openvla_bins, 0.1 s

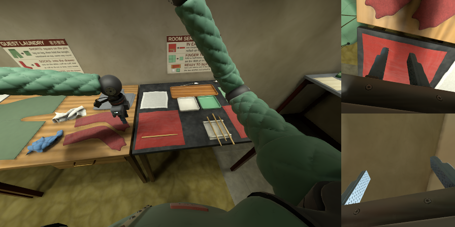R -109 -528 349, -64 -76 11, -35 17 -92, 110. L -248 28 624, 0 69 73, -11 -72 68, 35. Base. Head -7 46. Camera 1432, 0 -69 -72

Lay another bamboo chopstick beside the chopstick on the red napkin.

127 134 134 125 133 123 255 128 128 128 128 128 128 81 128 128 128 128 128
